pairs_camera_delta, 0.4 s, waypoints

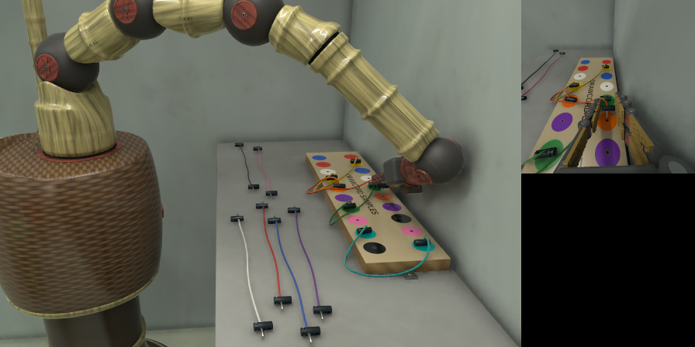R 294 13 1053, -6 13 99, 100 -7 7, 28. Base. Camera 475, 0 -93 -37

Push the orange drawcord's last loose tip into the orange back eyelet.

position x=+7 y=+3 z=-4 rotation rx=+0.1 ry=-0.1 rz=+0.0 grip=-2 | base forward=+0 left=+0 turn_left=+0.0
